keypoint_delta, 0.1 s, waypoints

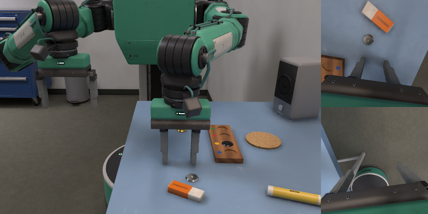R -225 249 654, 0 100 0, -100 0 2, 110. L 39 308 498, 0 100 -2, -100 0 5, 46. Camera 321, 0 37 93, 100 0 0

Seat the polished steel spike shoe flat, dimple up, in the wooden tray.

R501500500499500499499500499 L509485485507499485485499473
